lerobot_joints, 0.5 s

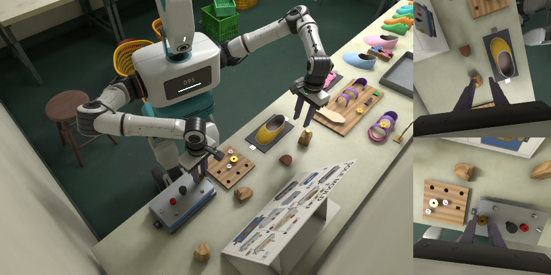R joints 120 29 -111 95 -64 83 41, 464 -124 82, 0 0 -100, 32 -95 0, 29. L joints -40 130 48 93 119 -89 127, 460 330 133, 0 1 -100, -99 -10 0, 40. Torso joints 208. Base. Camera 954 -328 954, -57 28 -77, 48 88 -4
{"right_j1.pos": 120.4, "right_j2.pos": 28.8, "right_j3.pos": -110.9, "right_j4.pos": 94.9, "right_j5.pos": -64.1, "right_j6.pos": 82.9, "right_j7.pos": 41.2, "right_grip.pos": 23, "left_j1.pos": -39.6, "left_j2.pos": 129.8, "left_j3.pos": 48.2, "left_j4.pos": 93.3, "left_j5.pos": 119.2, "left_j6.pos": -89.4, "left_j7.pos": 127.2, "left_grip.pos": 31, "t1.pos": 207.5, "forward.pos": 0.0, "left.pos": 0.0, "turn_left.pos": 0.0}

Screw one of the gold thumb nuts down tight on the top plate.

{"right_j1.pos": 126.5, "right_j2.pos": 26.2, "right_j3.pos": -119.4, "right_j4.pos": 95.1, "right_j5.pos": -58.4, "right_j6.pos": 77.6, "right_j7.pos": 104.8, "right_grip.pos": 0, "left_j1.pos": -39.6, "left_j2.pos": 129.8, "left_j3.pos": 48.2, "left_j4.pos": 93.3, "left_j5.pos": 119.2, "left_j6.pos": -89.3, "left_j7.pos": 127.2, "left_grip.pos": 31, "t1.pos": 207.8, "forward.pos": -0.1, "left.pos": 0.0, "turn_left.pos": 0.0}
